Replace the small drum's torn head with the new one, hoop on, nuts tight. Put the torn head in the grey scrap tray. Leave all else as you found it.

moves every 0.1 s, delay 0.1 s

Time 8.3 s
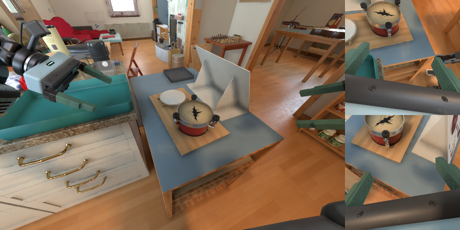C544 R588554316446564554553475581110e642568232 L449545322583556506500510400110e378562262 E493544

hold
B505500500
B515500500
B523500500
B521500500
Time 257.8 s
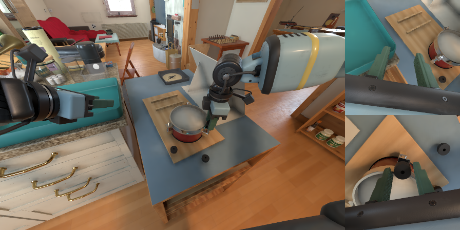C544 R534588329500600500493500400037e600512293 L447552322526557578595500469043e365521241 E492544

hold
R500500500
hold
hold
R500500500500475500500
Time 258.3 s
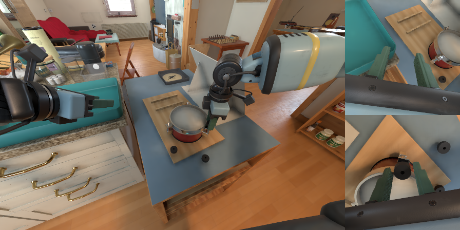C544 R534588329500600500491500400037e600512293 L447552322526557578595500469043e365521241 E492544

R500500500500451500500e502505501
R501500500500444500500
R500500500501443500500
R500500500501443500500e504508501
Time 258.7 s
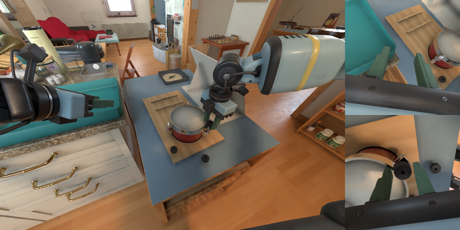C544 R534588329500600500565500424037e601516293 L447552322526557578595500469043e365521241 E492544

R500500500500443500500
R500500500500443500500e502506501
R501500500500443500500
R500500500501443500500
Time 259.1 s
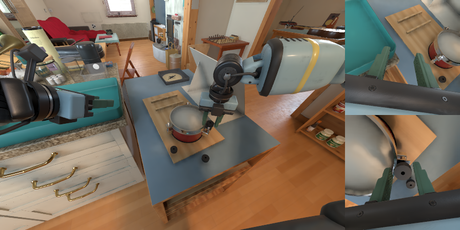C544 R534588329500600500600500491037e602518294 L447552322526557578595500469043e365521241 E492544

R500501500501442500500e502506501
R500500500500442500500
R500500500500443500500
R500500500500444500500e501506501
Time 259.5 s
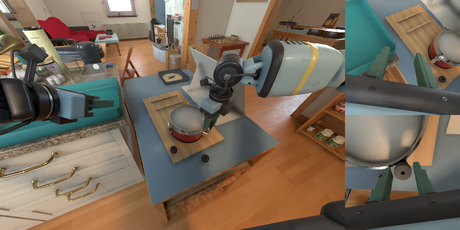C544 R534588329500600500570500571037e603521294 L447552322526557578595500469043e365521241 E492544

R500500500500443500500
R500500500500443500500e501502500
R501500500501443500500
R500500500501443500500
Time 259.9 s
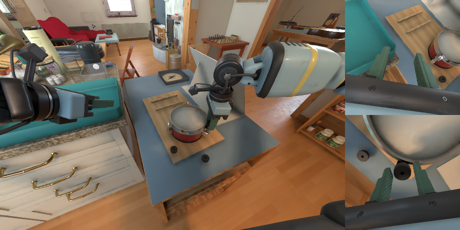C544 R534588329500600500491500600037e603523294 L447552322526557578595500469043e365521241 E492544

R500500500500443500500
R500500501500442500500e500504501
R500500500500443500500
R500500500500443500500e500504501
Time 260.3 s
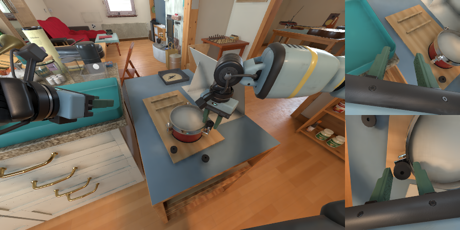C544 R534588329500600500417500556037e604526295 L447552322526557578595500469043e365521241 E492544

R501501500500443500500
R501500500500443500500e501503500
R500500500500442500500
R499500500501443500500
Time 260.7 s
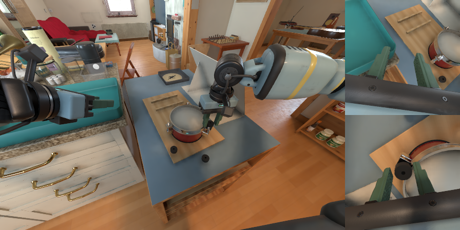C544 R534588329500600500407500462037e604528295 L447552322526557578595500469043e365521241 E492544

R500500500501447500500e501503500
R500500500500467500500
R500500500500489500463
hold
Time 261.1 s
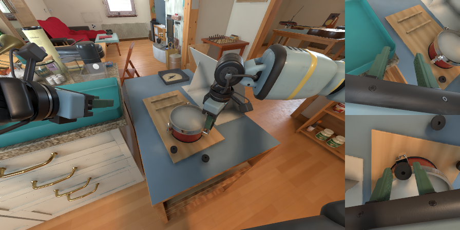C544 R534588329500600500438500422037e604529295 L447552322526557578595500469043e365520241 E492544

hold
hold
R500500500500504499500
R500500500500524499500
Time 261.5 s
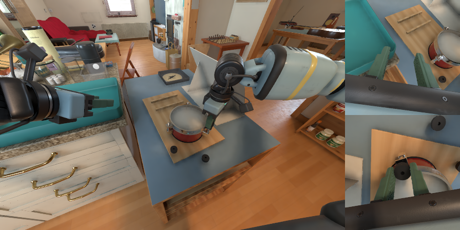C544 R534588329500600500437500422026e604529295 L447552322526557578595500469043e365520241 E492544

R500500500500546500500e498494500
R500500500500556500500
R500500500499557500500
R500500500499557500500e500496499
